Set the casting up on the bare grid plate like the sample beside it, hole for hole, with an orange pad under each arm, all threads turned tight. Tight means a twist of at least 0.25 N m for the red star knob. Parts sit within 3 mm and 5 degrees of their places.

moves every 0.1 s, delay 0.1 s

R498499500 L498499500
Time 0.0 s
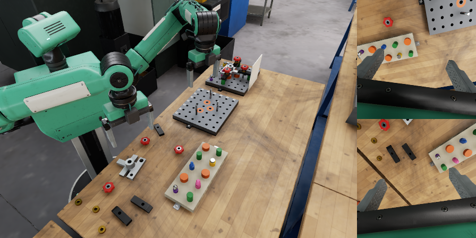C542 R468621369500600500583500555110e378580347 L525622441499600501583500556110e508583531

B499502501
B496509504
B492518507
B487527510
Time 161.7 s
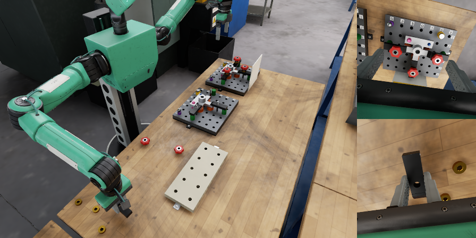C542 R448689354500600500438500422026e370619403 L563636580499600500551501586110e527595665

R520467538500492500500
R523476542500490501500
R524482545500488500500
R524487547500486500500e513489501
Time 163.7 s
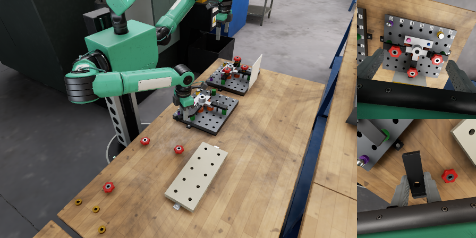C542 R508674454499600500545500411026e426602413 L563636580499600500551501586110e527595665

R524499547500484499500e540501522
R524498548500484499500e540501525
R525498547500484499500e540503527
R525498547500484499500e539504529
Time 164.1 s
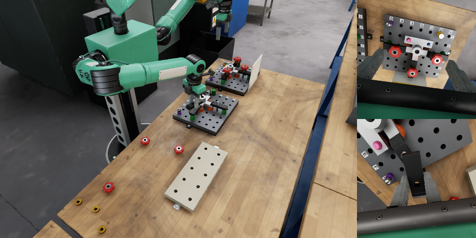C542 R521674474500600500566500425026e445603424 L563636580499600500551501586110e527595665

R524499546500485500500e537504532
R524499547501487500500e536505534
R524498547501489499500e534505536
R524498547500491499500
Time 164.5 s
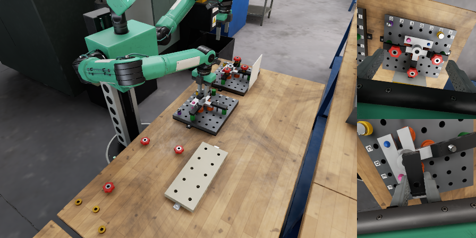C542 R533674495499600500580501440026e461604438 L563636580499600500551501586110e527595665

R523499545500494499500
R520502539500496499500
R515506530
R508508517
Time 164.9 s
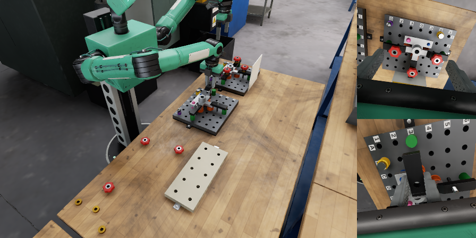C542 R543676512500600500584500446026e472607453 L563637580498600500551501586110e527595665

R502508505
R499505500
hold
hold
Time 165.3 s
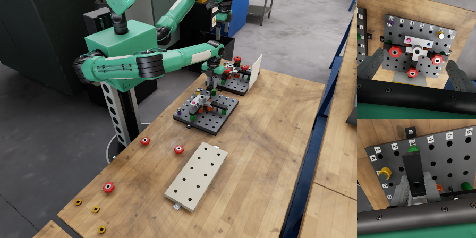C542 R544679513500600500584500445026e474609454 L563636580499600500551501586110e527594665

hold
hold
R498498499
R497498498
hold
